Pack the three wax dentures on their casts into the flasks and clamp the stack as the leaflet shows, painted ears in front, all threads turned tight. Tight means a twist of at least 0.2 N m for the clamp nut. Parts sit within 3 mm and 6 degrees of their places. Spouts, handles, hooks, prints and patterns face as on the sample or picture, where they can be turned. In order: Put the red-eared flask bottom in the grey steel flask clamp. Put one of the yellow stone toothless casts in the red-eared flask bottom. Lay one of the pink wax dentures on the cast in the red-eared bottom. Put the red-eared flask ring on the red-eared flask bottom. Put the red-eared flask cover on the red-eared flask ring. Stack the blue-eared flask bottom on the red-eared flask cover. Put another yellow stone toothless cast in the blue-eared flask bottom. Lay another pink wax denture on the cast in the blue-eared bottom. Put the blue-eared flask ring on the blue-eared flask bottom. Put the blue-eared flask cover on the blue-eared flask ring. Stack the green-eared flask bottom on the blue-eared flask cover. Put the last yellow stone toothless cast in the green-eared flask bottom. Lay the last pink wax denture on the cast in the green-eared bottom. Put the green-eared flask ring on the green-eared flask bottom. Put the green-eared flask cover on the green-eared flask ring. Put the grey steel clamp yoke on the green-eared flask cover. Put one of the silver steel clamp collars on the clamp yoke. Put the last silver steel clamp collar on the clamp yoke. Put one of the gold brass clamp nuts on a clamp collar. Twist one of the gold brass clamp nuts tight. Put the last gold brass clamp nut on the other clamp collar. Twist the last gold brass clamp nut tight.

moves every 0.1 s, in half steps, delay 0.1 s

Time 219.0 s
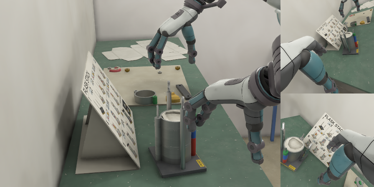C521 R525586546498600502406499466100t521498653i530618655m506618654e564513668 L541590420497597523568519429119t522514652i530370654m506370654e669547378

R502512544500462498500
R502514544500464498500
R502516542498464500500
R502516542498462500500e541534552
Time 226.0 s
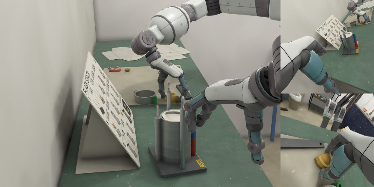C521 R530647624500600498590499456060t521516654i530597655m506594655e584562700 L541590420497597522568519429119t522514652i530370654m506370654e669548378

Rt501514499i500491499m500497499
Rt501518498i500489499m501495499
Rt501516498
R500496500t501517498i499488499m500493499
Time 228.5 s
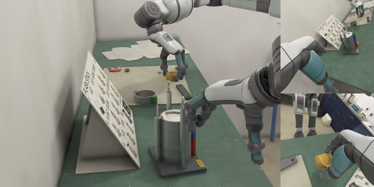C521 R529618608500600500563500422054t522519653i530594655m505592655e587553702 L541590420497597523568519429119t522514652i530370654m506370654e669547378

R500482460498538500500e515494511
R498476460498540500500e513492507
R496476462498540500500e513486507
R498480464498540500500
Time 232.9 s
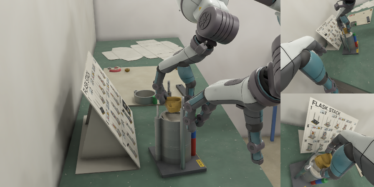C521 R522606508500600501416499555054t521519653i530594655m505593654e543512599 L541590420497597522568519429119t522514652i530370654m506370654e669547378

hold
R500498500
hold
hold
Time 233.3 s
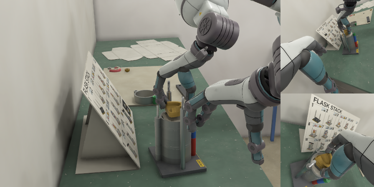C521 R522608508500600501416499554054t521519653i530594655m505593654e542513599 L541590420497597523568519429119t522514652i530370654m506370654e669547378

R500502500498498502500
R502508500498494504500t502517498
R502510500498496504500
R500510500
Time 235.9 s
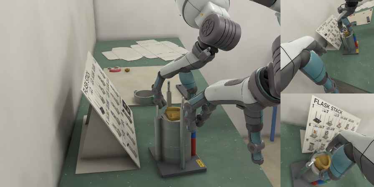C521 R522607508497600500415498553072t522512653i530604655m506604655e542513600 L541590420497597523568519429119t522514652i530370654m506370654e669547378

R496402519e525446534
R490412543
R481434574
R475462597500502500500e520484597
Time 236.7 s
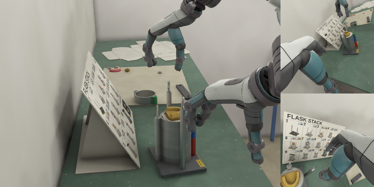C521 R516583534497600499416498555072t522512653i530604655m506604655e551501629 L541590420497597523568519429119t522514652i530370654m506370654e669547378

R472512607502510500500e525516590
R472516607502510500500e527520586
R472516607500512500500e530520583
R472520607500512500500e532522581
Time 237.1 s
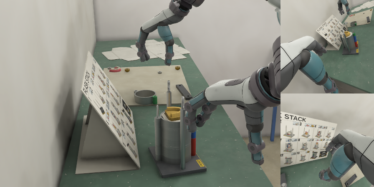C521 R510586557498600500420498560072t522512653i530604655m506604655e557505649 L541590420497597523568519429119t522514652i530370654m506370654e669547378

R472520605502512500500e532524577
R472522605502512500500e533526573
R474524605502512500500e535528571
R472522605502512502500e539526571
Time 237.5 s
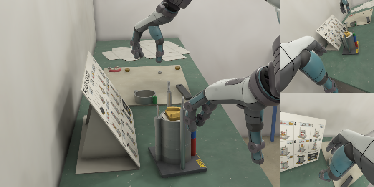C521 R504590579498600501425498566072t522512653i530604655m506604655e564510666 L541590420497597523568519429119t522514652i530370654m506370654e669547378

R472522607500510502500e543526566
R472522607500512500500e542528564
R474522607502512500500e540528556
R474522605502512500500e539528552
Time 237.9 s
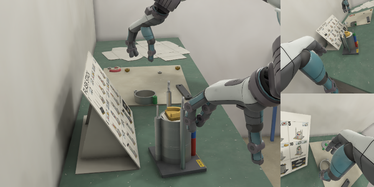C521 R498595602498600501431498572072t522512653i530604655m506604655e572516680 L541590420497597523568519429119t522514652i530370654m506370654e669547378

R472522605502512500500e539530550
R472520605500512502500e539528544
R472522605500512502500e539532544
R474522605502510502500e535552545
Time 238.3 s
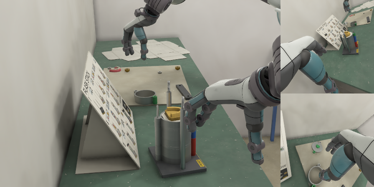C521 R493600625499600501438498578072t522512653i530604655m506604655e581522691 L541590420497597523568519429119t522514652i530370654m506370654e669547378

R472522607502510500500
R472524607500512500500
R472522605500512502500
R474522605502512502500e526518522
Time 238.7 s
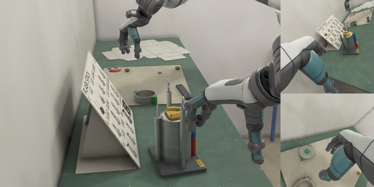C521 R487605648499600501444498583072t522512653i530604655m506604655e588532700 L541590420497597523568519429119t522514652i530370654m506370654e669547378

R474520605502512502500e522512516
R472520605502512502500e517516514
R472524605502512500500e513522513
R470520605500510502500e513514511
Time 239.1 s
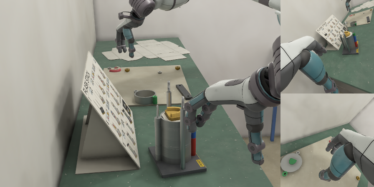C521 R482610670499600502452498588072t522512653i530604655m506604655e593536704 L542590420497597523568519429119t522514652i530370654m506370654e669547378

R474524607500512500500e509512507
R472520605502512502500e502512504
R472522603502510502500e496514500
R472520605502510502500
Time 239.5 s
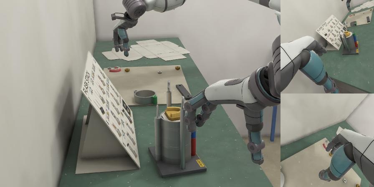C521 R476614693500600502459498591072t522512653i530604655m506604655e594539705 L541590420497597522568519429119t522514652i530370654m506370654e669547378

R472522605502508502500e494532503
R470522603502506502500
R472530605500506502500
R473536595500504502500
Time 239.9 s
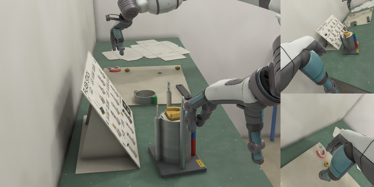C521 R470619716500600503465498594072t522512653i530604655m506604655e593544705 L541590420497597522568519429119t522514652i530370654m506370654e669547378

R478546581502502502500e479518488
R483548554502502502500
R490540525
R496526504
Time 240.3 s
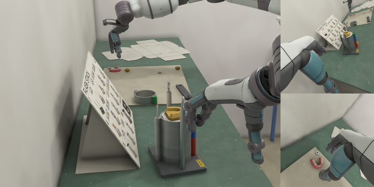C521 R466628734500600502467498594072t522512653i530604655m506604655e588548703 L541590420497597522568519429119t522514652i530370654m506370654e669547378

R498510498
hold
R500500498
hold
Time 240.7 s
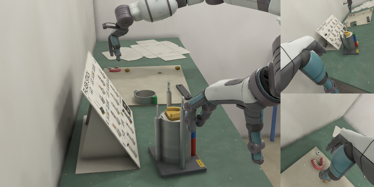C521 R466631734500600503467497595072t522512653i530604655m506604655e587550702 L541590420497597522568519429119t522514652i530370654m506370654e669547378

Rt499499500i499501500m500499500
Rt499494501i497508501m500487497
Rt500485501i495517500m501464477
Rt501480500i494517499m502457455
Rt500482498i494516497m502469452
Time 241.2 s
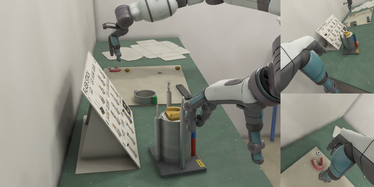C521 R466631734499600503467497595075t521505654i527614656m506585647e587550702 L541590420497597522568519429119t522514652i530370654m506370654e669547378

Rm502487469
Ri499504499
Rm500499493
Rt500499500m500500495
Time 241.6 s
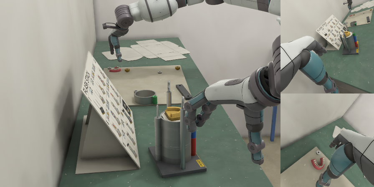C521 R466631734499600503467497595084t521487652i521630653m509554598e587550702 L541590420497597523568519429119t522514652i530370654m506370654e669547378

Rt500507501i500497501
R500502500t500511501i499495501
R500504500t500513501i499492501
R500504500t501510500i500492500
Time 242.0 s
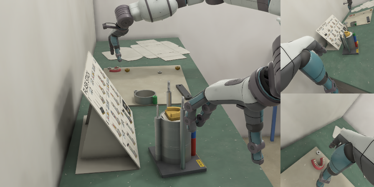C521 R466631734499600503467497595077t521492653i522625654m509554594e587550702 L541590420497597523568519429119t522514652i530370654m506370654e669547378

R500504500i500493499
R500506500t500501498
R500506500t499501498i500494499
R500506500t499505500i500492500
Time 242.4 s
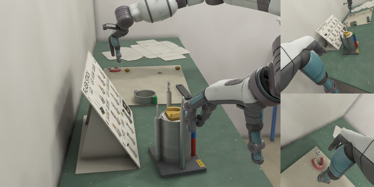C521 R466632734500600503467497595060t522502653i521612655m509554594e587550702 L541590420497597522568519429119t522514652i530370654m506370654e669547378

R500506500t500509500i500491500
R500506500t500510500i500490500
R500506500t500511500i500490500
R500506500t500511500i500489500
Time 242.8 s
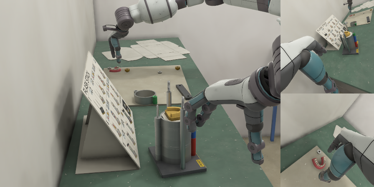C521 R466634734500600503467497595047t521511653i521602655m509554594e587551702 L541590420497597522568519429119t522514652i530370654m506370654e669547378

R500506500t500510500i501489500
R500506498t500510500i501489500
R500506498t500509500i501489500
R500506500t500510500i501495500
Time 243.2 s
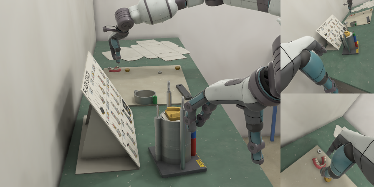C521 R466635734500600503468497595027t521524653i522588655m509554593e587551702 L541590420497597522568519429119t522514652i530370654m506370654e669547378

R500506500t500502500i500499500
R502506500t501503499i501494499m500500498
R500506500t500501500i500498500m500500499
R500506500t500504500
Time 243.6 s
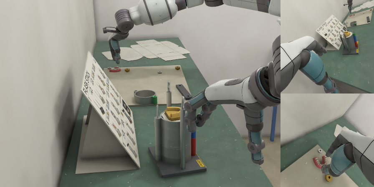C521 R466636734500600503467497595017t521531653i523581655m509554593e587552702 L541590420497597522568519429119t522514652i530370654m506370654e669547378

R500506500
R500506500t500503499i500496499
R500506500t501508498i502490498m500500497
R500506500t500499500i500501500m500500501
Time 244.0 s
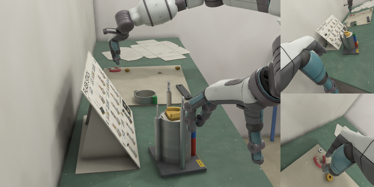C521 R466637734500600503468497595012t522535653i523579655m509554592e586552702 L541590420497597522568519429119t522514652i530370654m506370654e669547378

R500506500t500503500i500499500m500501500
R500506500t499498501i499506501m500501502
R500506500m500500501
R500506500
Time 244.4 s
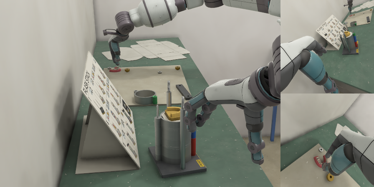C521 R466639734499600503468497595008t522538652i524577654m509555592e586553702 L541590420497597522568519429119t522514652i530370654m506370654e669547378

R500506500
R502506500
R502506500e498494498
R500506500
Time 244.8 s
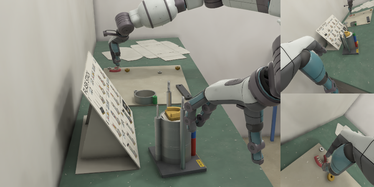C521 R466640734499600503468497595011t521536653i523580655m509554593e586553702 L541590420497597522568519429119t522514652i530370654m506370654e669547378

R498504498
R500506498
R500506500
R500506500
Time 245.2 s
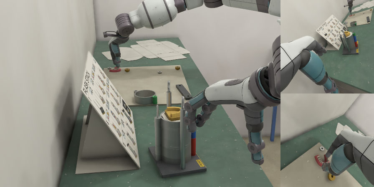C521 R466641734500600503467497595011t521536653i523580655m509554593e585553701 L541590420497597523568519429119t522514652i530370654m506370654e669547378

R500506500
R500506500
R500506500
R500506500
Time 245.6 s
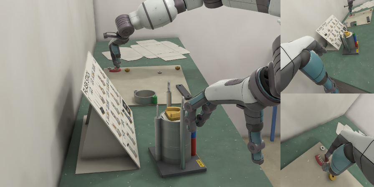C521 R466642734500600503467497595011t521536653i523580655m509554593e585553701 L541590420497597522568519429119t522514652i530370654m506370654e669547378

R500506500
R500506500
R500506500
R500506500
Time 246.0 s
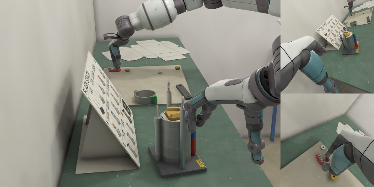C521 R466644734500600503467497595011t521536653i523580655m509554593e585554701 L541590420497597522568519429119t522514652i530370654m506370654e669547378

R500506500
R500506500
R500506500
R500506500
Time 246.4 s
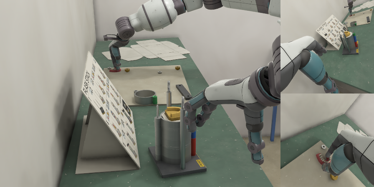C521 R466645734499600503467497595011t521536653i523580655m509554593e585554701 L541590420497597522568519429119t522514652i530370654m506370654e669547378

R500506500
R500506500
R500504500
R500504500
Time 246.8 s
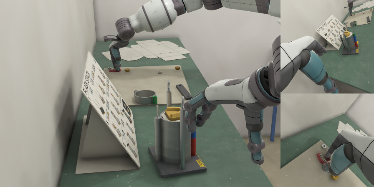C521 R466646734500600503468497595011t521536653i523580655m509554593e585555701 L541590420497597522568519429119t522514652i530370654m506370654e669547378

hold
hold
hold
Rt500503500i500497500
Rt500504500i500496500
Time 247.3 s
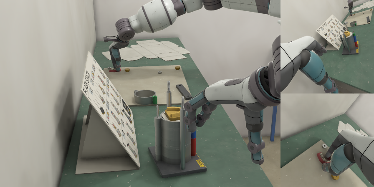C521 R466647734499600503467497595011t521536653i523580655m509554593e584555701 L541590420497597522568519429119t522514652i530370654m506370654e669547378

Rt500504500i500496500
Rt500504500i501496500
Rt500503500i501496500
Rt500503500i501496500
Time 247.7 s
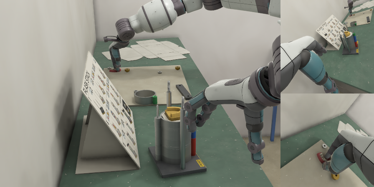C521 R466647734499600503467497595004t522541653i524576655m509554593e584555701 L541590420497597522568519429119t522514652i530370654m506370654e669547378

Rt500503500i500496500
Rt500504500i500496500
Rt499500500i500499500
Rt501504498i501496498m500500498
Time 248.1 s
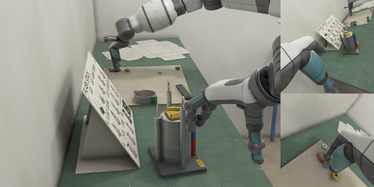C521 R466647734499600503467497595000t521544653i524572655m509554593e584555701 L541590420497597523568519429119t522514652i530370654m506370654e669547378

R500502500t501508497i501492497m500499496
Rt501511497i501490497
Rm500500496
Rt501508498i501492498m500500496
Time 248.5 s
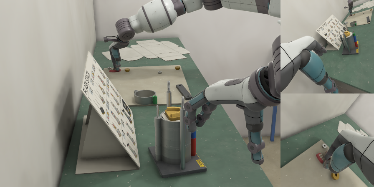C521 R466647734499600503468497595000t521545652i524570654m509553590e584555701 L541590420497597523568519429119t522514652i530370654m506370654e669547378

R500496500t502504499i501496499m500500496
R500490500t501503499i500497499m500500496
R500476500m500500496
R500460500m500501497
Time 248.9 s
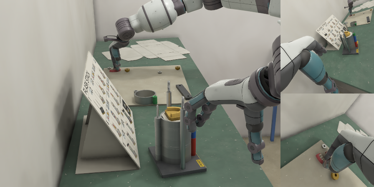C521 R466646734499600503467497595000t521545653i524570655m509554585e585555701 L541590420497597523568519429119t522514652i530370654m506370654e669547378

R500454500t501505499i501495499
R500464500e502480502
R500480502e502484500
Re500496500
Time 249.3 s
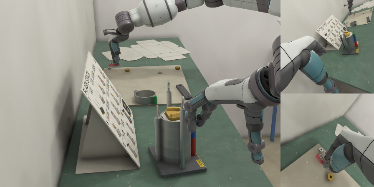C521 R466638734499600503467497595000t521545653i525570655m509555582e586552702 L542590420497597523568519429119t522514652i530370654m506370654e669547378

R500498500
hold
hold
hold
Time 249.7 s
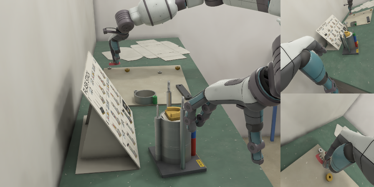C521 R466637734499600503467497595000t521545653i525570655m509555582e586551702 L541590420497597522568519429119t522514652i530370654m506370654e669547378

R500488500
R502472496
R507456473
R515446446500498500500
